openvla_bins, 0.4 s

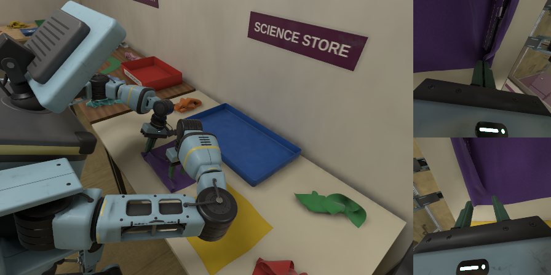R -113 135 879, -27 78 57, 77 -18 61, 42. L -262 54 1042, -39 86 32, -71 -6 -71, 2. Base. Camera 714, 2 -79 -62

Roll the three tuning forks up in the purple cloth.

89 114 142 158 139 121 107 128 128 128 128 128 128 7 128 128 128
